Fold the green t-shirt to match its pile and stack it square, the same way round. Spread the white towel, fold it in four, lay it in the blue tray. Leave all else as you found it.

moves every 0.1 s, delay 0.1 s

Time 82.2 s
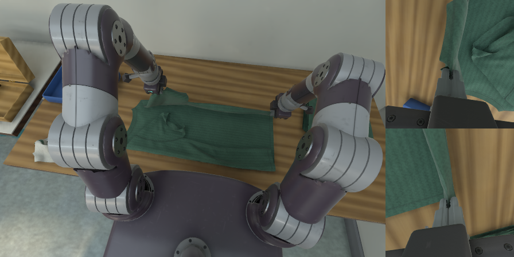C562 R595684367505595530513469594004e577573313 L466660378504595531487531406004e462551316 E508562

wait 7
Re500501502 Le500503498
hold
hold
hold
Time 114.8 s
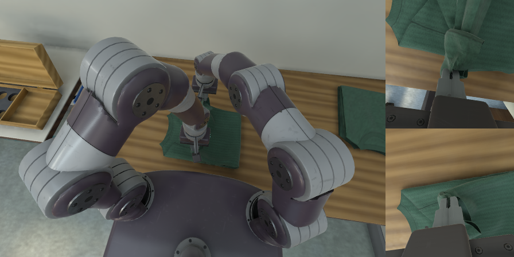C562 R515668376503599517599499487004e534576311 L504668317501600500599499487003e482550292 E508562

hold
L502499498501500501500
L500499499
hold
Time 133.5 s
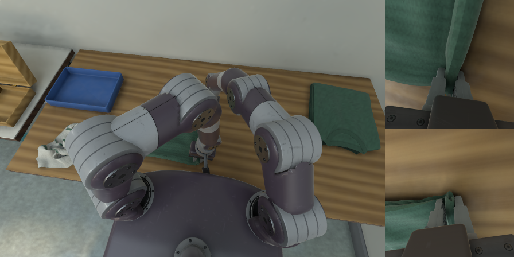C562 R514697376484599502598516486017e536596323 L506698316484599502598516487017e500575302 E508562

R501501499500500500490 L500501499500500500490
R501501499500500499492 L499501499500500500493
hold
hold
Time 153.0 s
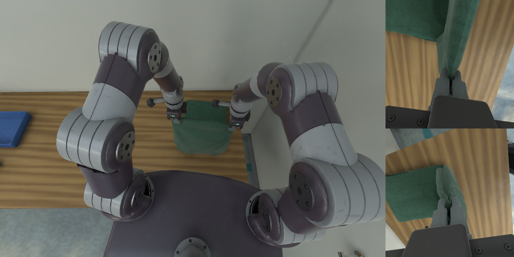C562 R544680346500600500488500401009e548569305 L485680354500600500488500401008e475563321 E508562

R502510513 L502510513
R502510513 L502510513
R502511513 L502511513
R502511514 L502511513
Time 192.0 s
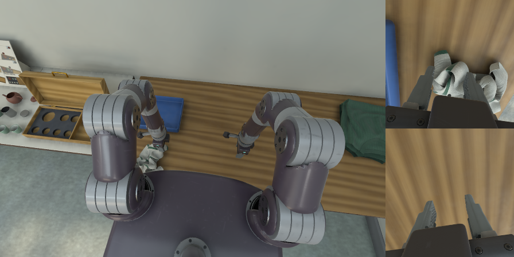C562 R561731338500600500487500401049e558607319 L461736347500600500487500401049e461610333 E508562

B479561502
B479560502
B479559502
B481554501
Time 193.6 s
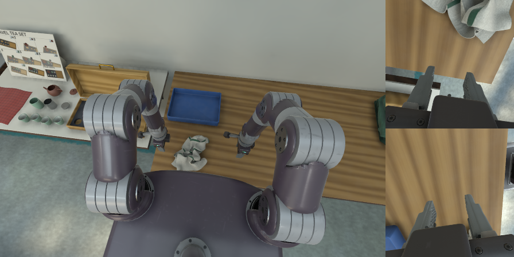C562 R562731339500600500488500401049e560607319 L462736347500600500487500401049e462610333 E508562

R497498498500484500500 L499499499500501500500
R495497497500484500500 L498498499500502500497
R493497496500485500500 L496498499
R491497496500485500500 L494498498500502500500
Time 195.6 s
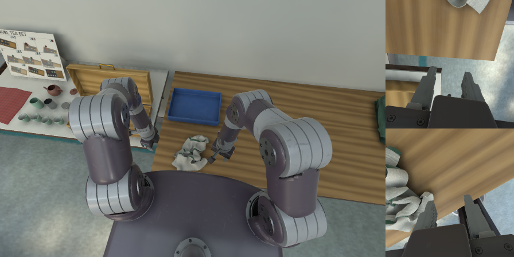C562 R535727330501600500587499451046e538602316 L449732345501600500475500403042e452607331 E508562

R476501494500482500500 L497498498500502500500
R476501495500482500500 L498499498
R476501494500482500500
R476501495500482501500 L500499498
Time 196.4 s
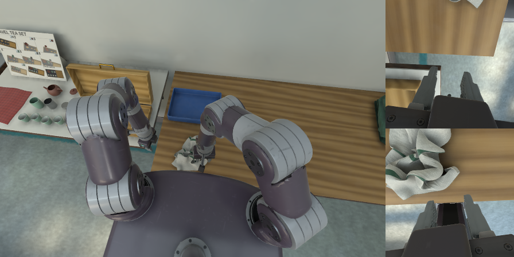C562 R512728326501600500600499508046e520604310 L448732345501600500473500404040e450606331 E508562

R482501495500482501500
R483501496500482500500
R485502497500482500500 L500499499
R486504496500482500500
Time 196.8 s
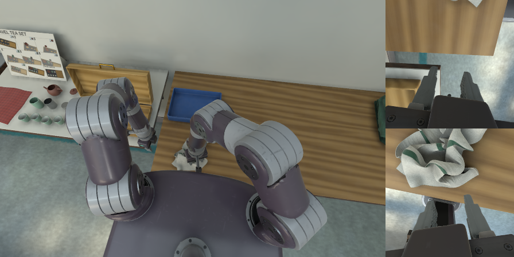C562 R505729325501600500595499532046e516605309 L447732345501600500473500404040e450606331 E508562

R486505496500482501500 L500499498
R486506496500482501500
R486507496500483500500
R486507497500483500500 L500499499
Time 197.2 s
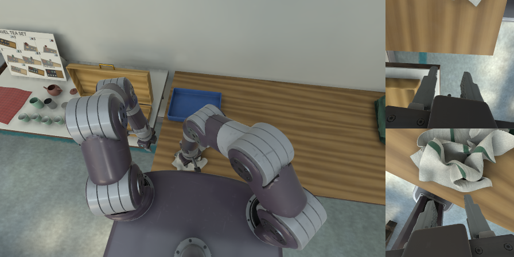C562 R498732323501600500581499559046e510609306 L447732344501600500473500404040e450606330 E508562

R487508496500482500500
R487508496500482501500
R488508497500483501500 L501499498
R489508497500483500500
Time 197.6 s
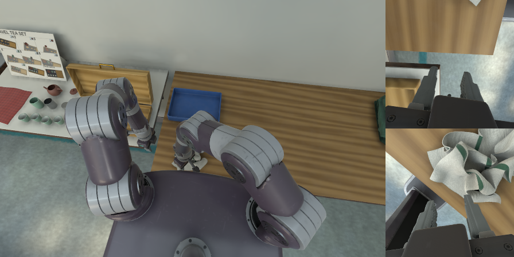C562 R492735322501600500564499577046e507613305 L447732344501600500473500404040e450606330 E508562

R491508497500482500500 L500499499
R492507497500482501500 L500499499
R493506498500482501500
R494505498500482500500
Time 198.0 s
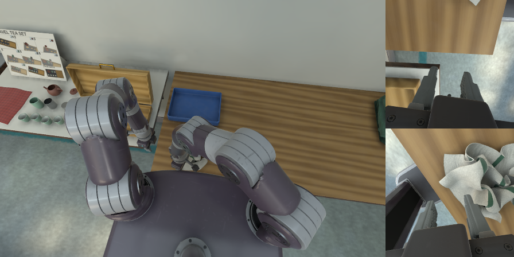C562 R487740321500600500538500592046e505618304 L447732344501600500473500404040e450606330 E508562

R496503498500483500500
R498501499500484500500
R500500498500490500500
hold
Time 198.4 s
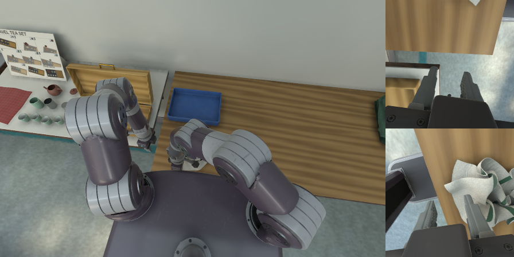C562 R485741321501600500517500599046e504619303 L447732344501600500473500404040e450606330 E508562

hold
R501500499
hold
hold
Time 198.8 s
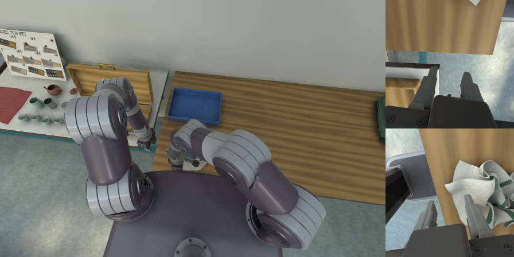C562 R485741321501600500514500599046e504619303 L447732344501600500473500404040e449606330 E508562

hold
R502499499 L502499499
hold
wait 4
Re497498504
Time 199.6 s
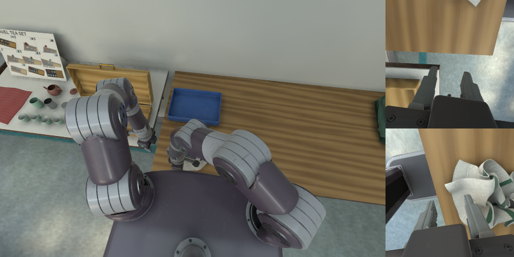C562 R486741321501600500514500599046e504619303 L447732344501600500473500404040e450606330 E508562

R501500500
R501502501
R501506501
R501510501
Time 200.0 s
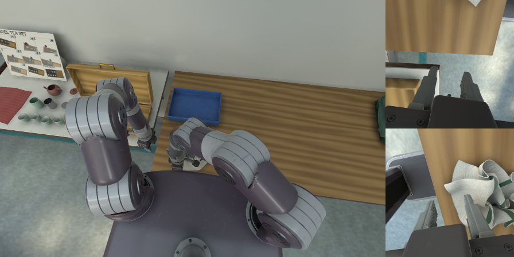C562 R486742321501600500514500599046e503619304 L447732344501600500473500404040e450606330 E508562

R500512502
R500513502
R500513502
R501512502
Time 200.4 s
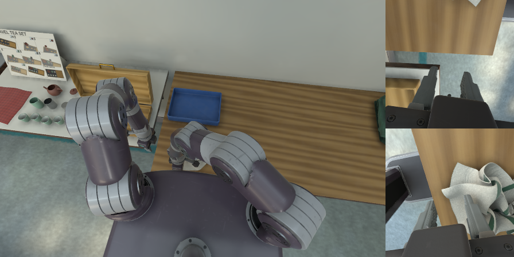C562 R486748323501600500514500599046e504627305 L447732344501600500473500404040e450606330 E508562

R501511501
R501509500
R501508499
R501508499
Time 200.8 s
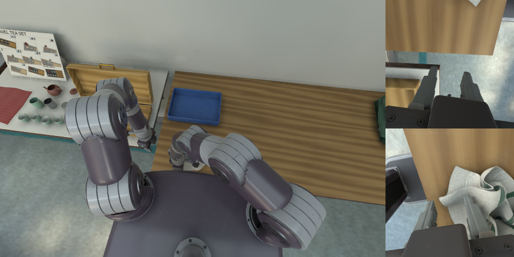C562 R486752323501600500514500599046e504631305 L447732344501600500473500404040e450606330 E508562

R501507499
R500505500
hold
hold
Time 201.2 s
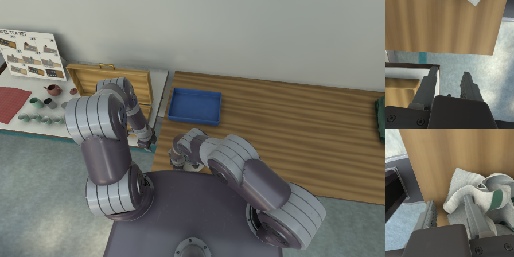C562 R486756324501600500514500599046e505635304 L447732344501600500473500404040e450606330 E508562

R501499499500500501488
hold
hold
hold
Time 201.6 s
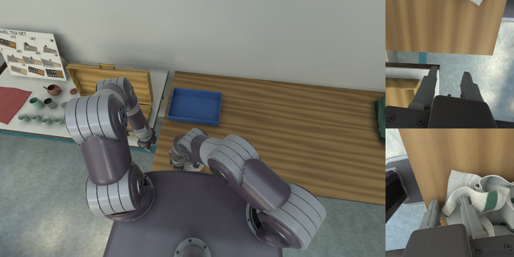C562 R486756324500600500514500599034e505635304 L447732344501600500473500404040e450606330 E508562

R500500499500500500488
hold
R501499499
hold
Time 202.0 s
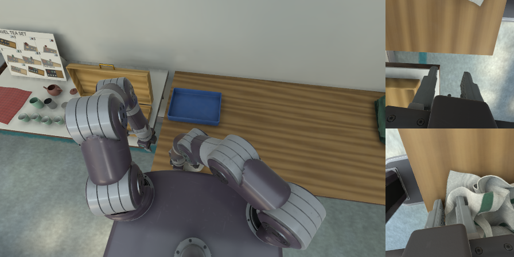C562 R485756324500600500514500599022e505635304 L447732344501600500473500404040e450606330 E508562

hold
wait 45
R501499499501500500490
hold
R500499499500500500497
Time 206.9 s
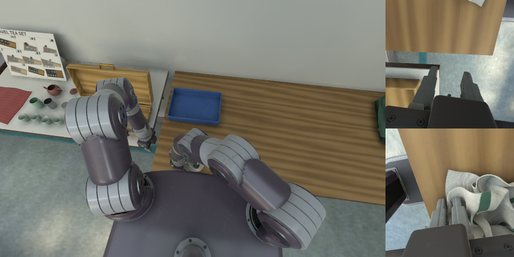C562 R486756324500600500514500599012e505635304 L447732344501600500473500404040e450606330 E508562

hold
R501500499
hold
R501499499500500500495
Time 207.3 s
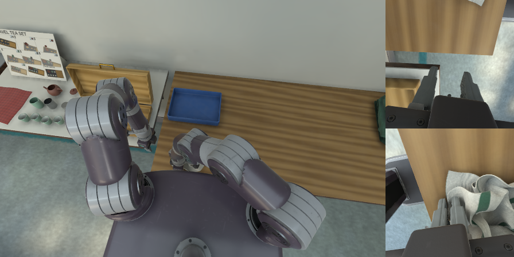C562 R486756324500600500514500599009e505635304 L447732344501600500473500404040e450606330 E508562

hold
hold
hold
hold
R501500499500500500490
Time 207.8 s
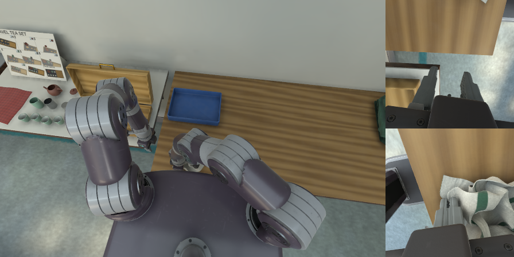C562 R486756324500600500514500599003e505634304 L447732344501600500473500404040e450606330 E508562

hold
hold
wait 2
R501496499500503500500
R502492499500507500500
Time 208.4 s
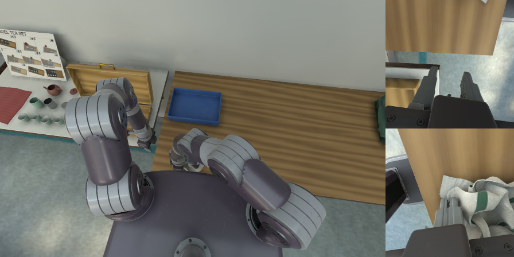C562 R486755324500600500516500599003e505634304 L447732344501600500473500404040e450606330 E508562

R502487499500509500500
R503483499500509500500
R504480498500508500500
R504479498500508500500
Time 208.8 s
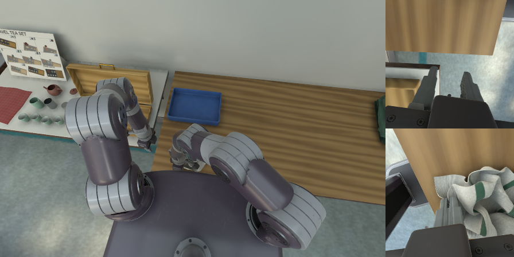C562 R487749323500600500528500596003e504627305 L447732344501600500473500404040e450606330 E508562

R505480499500509500500
R505482499500510499500
R506485498500513499500
R508487498500516500500
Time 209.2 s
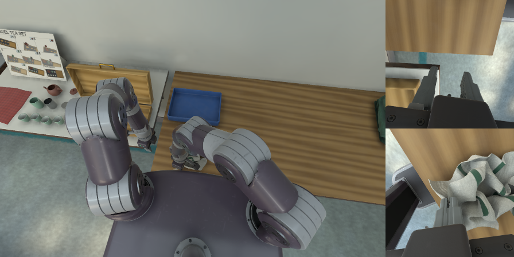C562 R488742323500600500541500591003e505620306 L447732344501600500473500404040e450606330 E508562

R509487498500518500500 L501498498
R511488498500518500500 L502498498
R513488498500518500500 L502499499
R514488498500519500500
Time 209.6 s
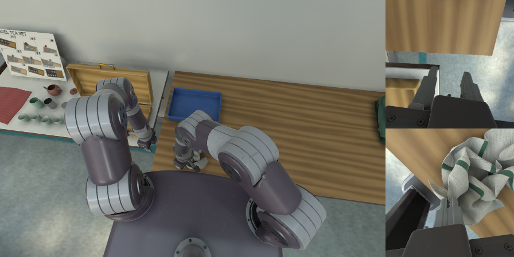C562 R492736323500600500564500577003e506614307 L447732344501600500473500404040e450606330 E508562

R515489498500519500500 L501499499
R515489497500519500500
R516489497500519499500 L502499499
R517490497500518499500
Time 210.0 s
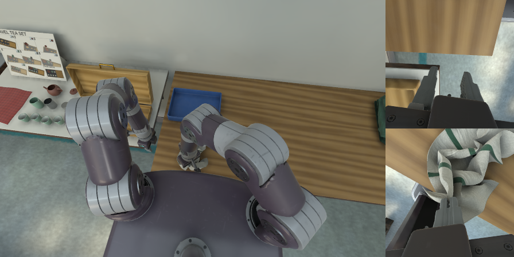C562 R499732322500600500583500556003e510608308 L447732344501600500473500404040e450606330 E508562

R517491498500518500500
R516492499500518500500
R517493497500519500500 L502499499
R516494497500519500500
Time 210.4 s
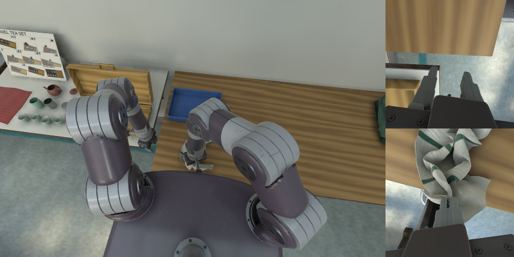C562 R507728321500600500596500527003e515603310 L448732344501600500473500404040e450606330 E508562

R515496498500518500500
R514498498500518500500 L502499498
R513498499500518500500 L502499498500501500500
R514499498500518499500e509500501 L503499498
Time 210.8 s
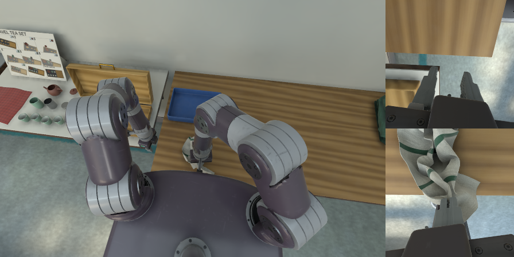C562 R512727321500600500600500503003e518601311 L448732344501600500473500404040e450606330 E508562

R514499497500518499500e509500500 L505499498500501501500
R513499498501517500500e509499503 L506500497500501501500
R514500498501517500500 L507501497501501500500
R515500498500517499500 L508501496501501500500
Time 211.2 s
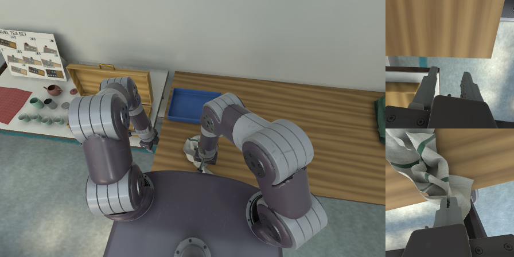C562 R517727321500600500597500476003e522601312 L450733343500600500471500404040e452607331 E508562

R515499498500517499500 L510500495500502500500
R514499498501518500500 L511501495
R515499498501518500500 L511501495500501500500
R515499497500517500500 L512501494500501500500
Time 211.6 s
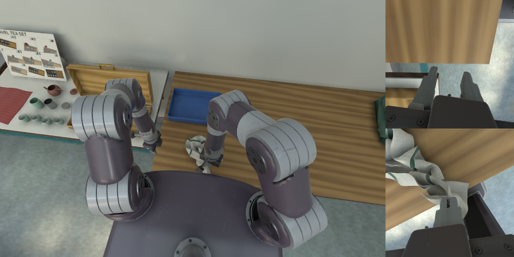C562 R524727320500600500587500451003e526601314 L454734341500600500469500405040e455607331 E508562

R515499497500517500500e513501497 L512501494500501500500
R514499498500518500500e514501495 L513502494500502500500e506502499
R514499498500518500500 L513502494
R513500498500518500500 L513501494500501500500
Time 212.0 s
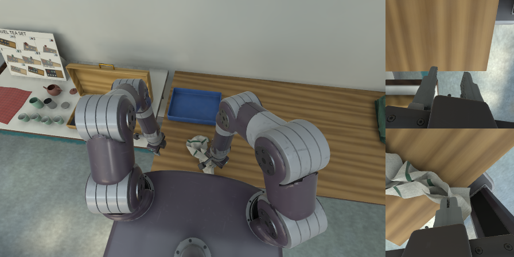C562 R530726320500600500569500427002e533600312 L460734339500600500467500406040e460607331 E508562

R512500498500517500500 L512501494500501500500
R512499498500517500500 L512502495
R511499498501517499500 L512502495500501500500
R511500497500518499500 L511501494500502500500
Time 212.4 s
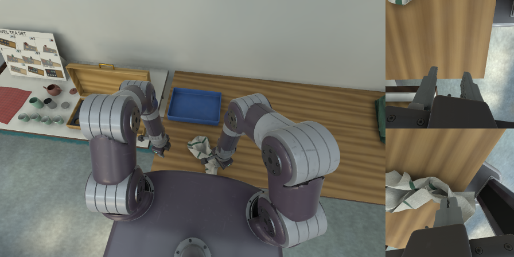C562 R535726320500600500550500413002e537600311 L464735337500600500466500406040e464608330 E508562

R510500498500518500500 L510501495
R509499499501517500500 L510501496500501499500
R508499498501517500500 L509501496500501499500
R507499498500518500500 L508501496501502500500
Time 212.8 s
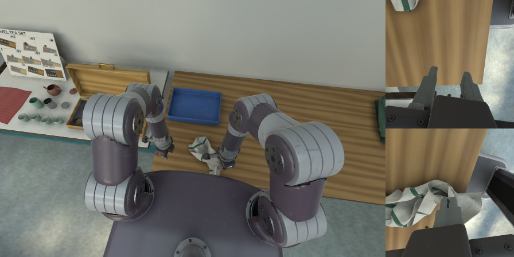C562 R539726320500600500525500403002e540600311 L469736335500600500464500407040e468609328 E508562

R506500498500517500500 L507500497
R505500499500517500500 L506500497500501500500
R503499499500518500500 L504500497
R502499499500516499500 L502500498500501500500
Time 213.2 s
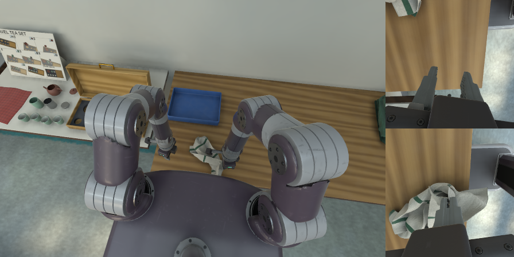C562 R541726320500600500495500400002e543600310 L471736334500600500462500407040e471610327 E508562

R501499499500510499500 Le498502492
hold
hold
hold
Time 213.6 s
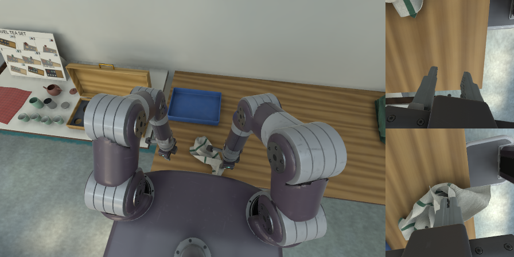C562 R542726320501600500486500401002e543600312 L472736334500600500461500408040e471610326 E508562

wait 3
Le499501494
Le499501494
Le499501494
Le499501494
R499499499500501501500e501500500 Le499501494
Re500500505 Le499501494
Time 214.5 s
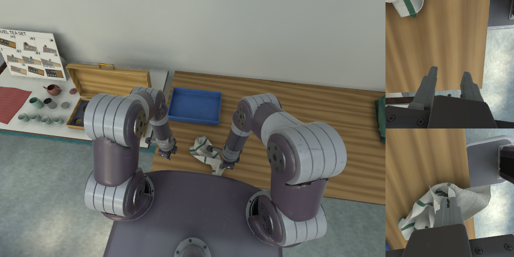C562 R542726320501600500486500401002e542600312 L472736334500600500461500408040e471610326 E508562

Re498499514 Le499501494
Re496499524 Le499501494
Re494499533 Le499501494
Re492499542 Le499501494
Re498499508 Le499501494
Re498499509 Le499501494
Re498499508 Le499501494
Re498499508 Le499501494
R500497499e498497508 Le499501494
R500495500e497494515 Le499501494
R501491502e498490524 Le499501494
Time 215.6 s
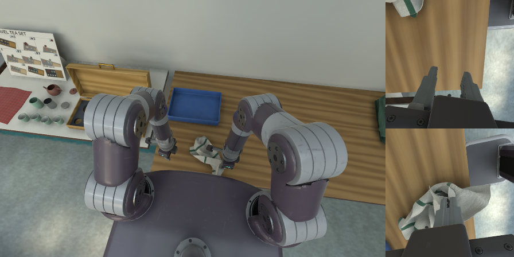C562 R541726320500600499486499401002e542599312 L472736334500600500461500408040e470610326 E508562

R502486503e498486536 Le499501494
R502482503e497483544 Le499501494
R501479503e499481531 Le499501494
R503476505e502477510 Le498501494
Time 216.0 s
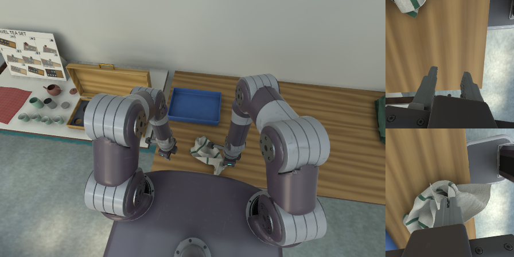C562 R542720321500600500486500401002e541594325 L472736334500600500461500408040e471610326 E508562

R503474505 Le498501494
R503472505 Le499501494
R504471506 Le499501495
R504470507 Le499501495
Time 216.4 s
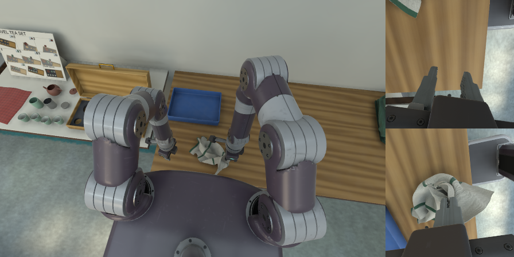C562 R543709324500600500486500401002e542582326 L472736334500600500461500408040e471610325 E508562

R503471507 Le499501495
R503473506 Le499501495
R502474506 Le499501494
R502474504501500500500 Le499501494
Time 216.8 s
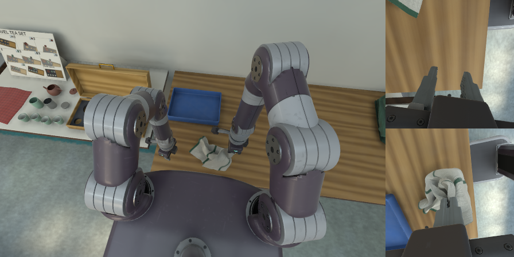C562 R545696327500600500486500401002e545570320 L472736334500600500461500408040e470610325 E508562

R503472504 Le499501494
R504470505502500500500 Le499501494
R504469505 Le499501495
R503467505501500500500 Le499501495
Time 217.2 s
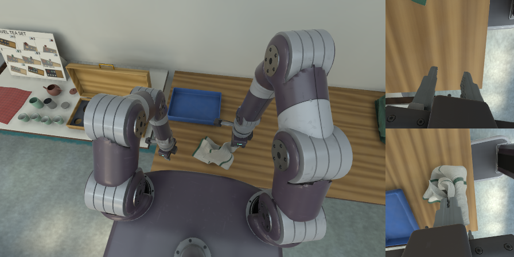C562 R546684329500600502486502401002e547559313 L472736334500600500461500408040e471610325 E508562

R503465505502500500500 Le499501495
R504466505 Le499501494
R504466505501500499500 Le499501494
R504467505501500499500 Le499501494
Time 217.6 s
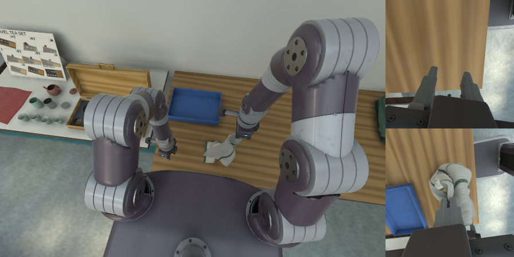C562 R547669332500600505486505401002e550548303 L472736334500600500461500408040e470610325 E508562

R503468505502500500500 Le499501494
R503470504 Le499501494
R503473503501500500500 Le499501494
R502477504502500500500 Le499501494
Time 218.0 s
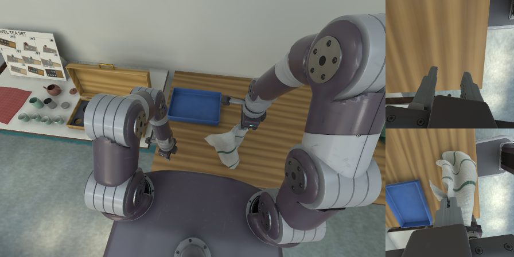C562 R549654334500600507486507401002e551539290 L472736334500600500461500408040e470610326 E508562

R502481503502500500500 Le499501494
R502486502502500500500 Le499501494
R501491501 Le499501494
R500496500 Le499501494
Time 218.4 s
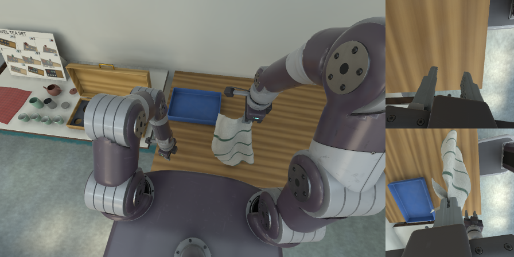C562 R550647336500600510487510401002e552537285 L472736334500600500461500408040e470610326 E508562

Le499501494
Le499501494
Le499501494
R500499498501500500500 Le499501494
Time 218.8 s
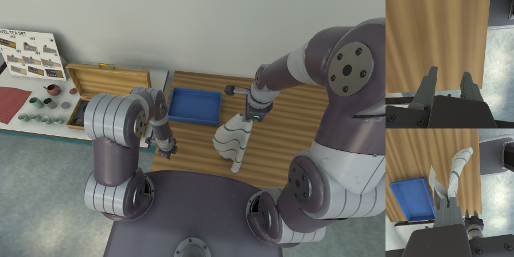C562 R550646336500600510487510401002e552537285 L472736334500600500461500408040e470610326 E508562

Le499501494
Le499501494
Le499501494
hold
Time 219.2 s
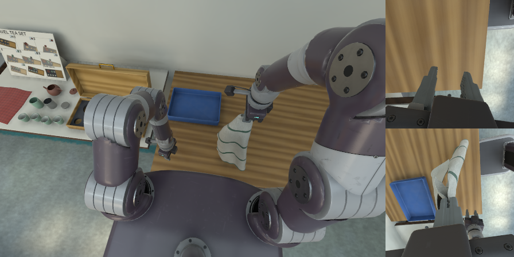C562 R550646336500599511487510401002e552537285 L472736334500600500461500408040e470610326 E508562

hold
hold
hold
hold
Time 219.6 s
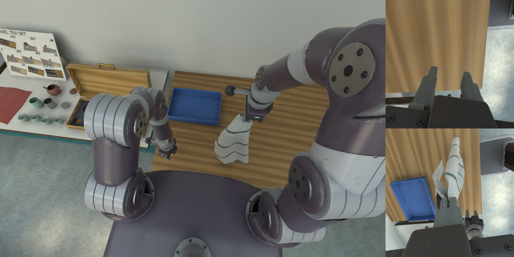C562 R550646336500599511487510401002e552537285 L472736334500600500461500408040e470610326 E508562

hold
hold
hold
hold
